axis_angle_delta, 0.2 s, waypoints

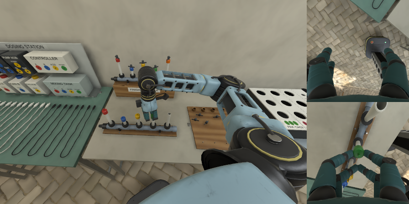R 398 -170 959, 0 0 -100, -98 20 0, 17, tips 19 -15 130, 19 19 131, -19 5 126, -19 -5 126. L 328 376 1068, 0 0 -100, 0 -100 0, 112, tips 19 66 131, 19 -66 131, -19 -66 131, -19 66 131. Base. Head -29 47. Camera 122 -39 1388, 59 -34 -73, -49 -87 0

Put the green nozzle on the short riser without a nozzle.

right position: 0.0 0.0 -0.3; rotation: 0.47 -0.87 -0.15 0.3; gripper: 0.3; thumb: 0.0 2.5 -1.3; index: 0.0 -4.0 -2.5; middle: 0.0 -2.4 -1.6; ring: 0.0 2.4 -1.6
left position: 0.0 0.0 0.0
base: 0.0 0.0 0.0
head: 0.1 0.0
